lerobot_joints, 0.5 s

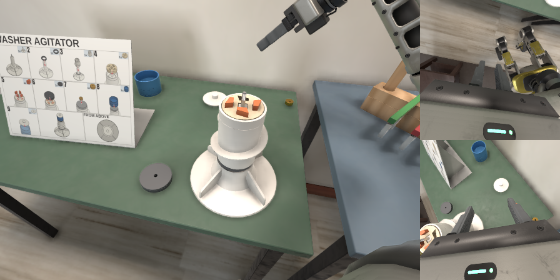R joints 54 58 -19 92 -98 87 -15, 536 -353 285, 55 38 -74, 56 -83 -1, 75. L joints 140 58 -97 128 -47 101 38, 260 200 339, 0 0 -100, -57 -82 0, 23. Torso joints 294. Base. Head -22 46. Camera 115 -30 468, 65 -26 -72, -37 -93 0
{"right_j1.pos": 54.3, "right_j2.pos": 58.5, "right_j3.pos": -19.2, "right_j4.pos": 92.1, "right_j5.pos": -98.2, "right_j6.pos": 87.5, "right_j7.pos": -14.6, "right_grip.pos": 68, "left_j1.pos": 139.7, "left_j2.pos": 58.0, "left_j3.pos": -96.8, "left_j4.pos": 128.5, "left_j5.pos": -47.2, "left_j6.pos": 101.0, "left_j7.pos": 38.3, "left_grip.pos": 21, "t1.pos": 293.8, "forward.pos": 0.0, "left.pos": 0.0, "turn_left.pos": 0.0, "pan.pos": -21.8, "tilt.pos": 45.9}

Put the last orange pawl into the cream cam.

{"right_j1.pos": 54.4, "right_j2.pos": 50.6, "right_j3.pos": -27.1, "right_j4.pos": 69.3, "right_j5.pos": -107.2, "right_j6.pos": 78.5, "right_j7.pos": -27.5, "right_grip.pos": 45, "left_j1.pos": 139.7, "left_j2.pos": 57.9, "left_j3.pos": -96.8, "left_j4.pos": 128.5, "left_j5.pos": -47.2, "left_j6.pos": 101.0, "left_j7.pos": 38.3, "left_grip.pos": 21, "t1.pos": 293.8, "forward.pos": -0.1, "left.pos": 0.0, "turn_left.pos": 0.0, "pan.pos": -21.8, "tilt.pos": 45.9}
